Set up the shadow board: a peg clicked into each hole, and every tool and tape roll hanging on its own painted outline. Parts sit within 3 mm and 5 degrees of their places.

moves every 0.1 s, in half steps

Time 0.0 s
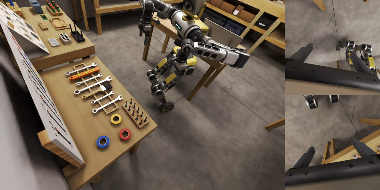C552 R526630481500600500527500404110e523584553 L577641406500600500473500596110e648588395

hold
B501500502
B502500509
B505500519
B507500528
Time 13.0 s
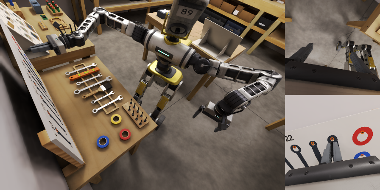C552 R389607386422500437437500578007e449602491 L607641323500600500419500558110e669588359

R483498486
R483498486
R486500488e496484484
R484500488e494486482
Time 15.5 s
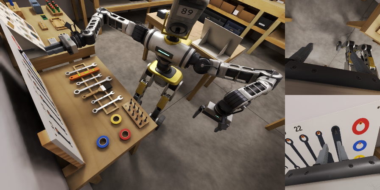C552 R406611391423512438437500578026e452604497 L607641323500600500419500558110e669588359

R622572481530500460500
R625576471532500461500e473448436
R624572465532500463500
R620568464531500464500
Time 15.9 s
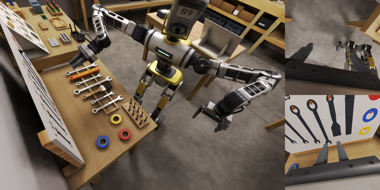C552 R432626385431546444437500578026e447595484 L607641323500600500419500558110e669588359

R621568460529500464500
R622566458527500465500
R622562458527500465500
R622562458527500465500e516470368
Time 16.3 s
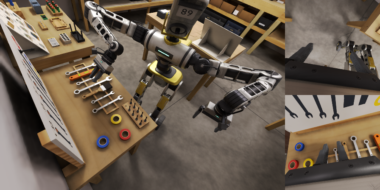C552 R458640377446572457437500578026e445585457 L607641323500600500419500558110e669588359

R624560456528500464500e526482370
R625560459529498464500e533500376
R625560461530498460500e538516386
R626558463531500458500
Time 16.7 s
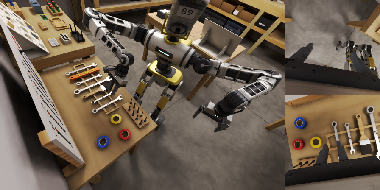C552 R484653368468591475437500578026e452584430 L607641323500600500419500558110e669588359

R626556467533500457500
R618556473533498459500
R587550480525498467500
R555540487515500479500
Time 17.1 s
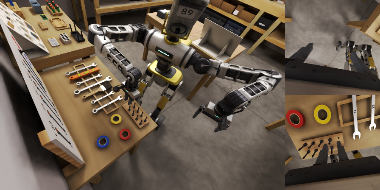C552 R509665362496600497437500578026e460594413 L607641323500600500419500558110e669588359

R524522494
hold
hold
hold
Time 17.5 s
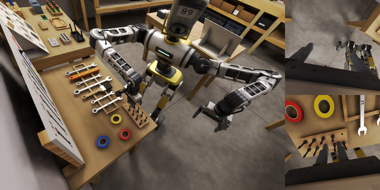C552 R512668361500600500437500578026e462597411 L607641323500600500419500558110e669588359

hold
hold
R500514502
R500532502
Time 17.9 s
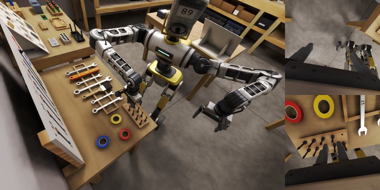C552 R512670362500600500437500578026e462597411 L607641323500600500419500558110e669588359

R500552500500500498500
R500564500e504528493
R498558500
R498542500
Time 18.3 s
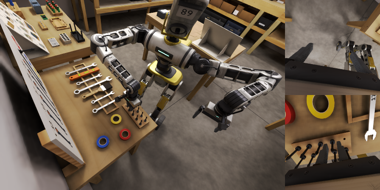C552 R511682361500600500437500578026e462603409 L607641323500600500419500558110e669588359

R500526500
R502514500500500500474
hold
hold
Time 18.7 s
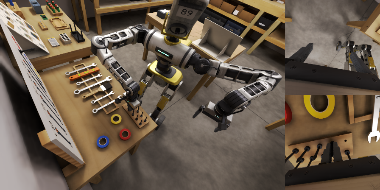C552 R512684362500600500437500578007e463605409 L607641323500600500419500558110e669588359

hold
R498496500
R498480500
R492458500497500503500
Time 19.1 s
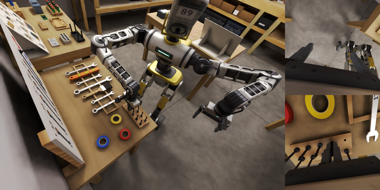C552 R511682361500600500437500578007e462605409 L607641323500600500419500558110e669588359

R461440501488500514500
R424430500479500526500
R397426501473500535500
R382428502470500540500e470438563
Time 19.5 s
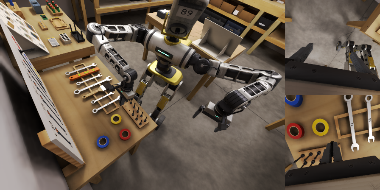C552 R494667362480597483437501578007e457594418 L607641323499600500419500558110e669588359

R377430505470500540500e470446571
R377432507470500538500e471458577
R378432509472500536500
R380430512473500535500
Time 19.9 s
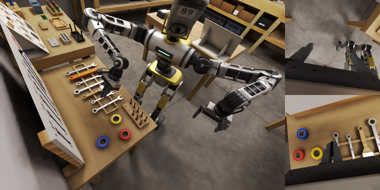C552 R468652363456582463437500577007e450584434 L607641323500600500419500558110e669588359

R381430514473500535500
R383428516473500535500
R385426517473502535500
R385426517473502535500
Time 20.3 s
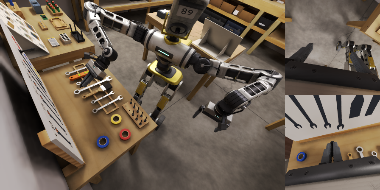C552 R443636367437559449437500578007e446584454 L607641323499600500419500558110e669588359

R385424517471500536500e495516585
R386422519471500536500e498524582
R388416518468500539500e498542576
R391414516467500541500e499546562
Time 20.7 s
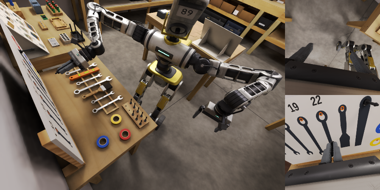C552 R418619370425528439437500578007e445590472 L607641323499600500419500558110e669588359

R400420512470500540500
R412430507473500535500
R435456496482500522500
R457480489491500510500
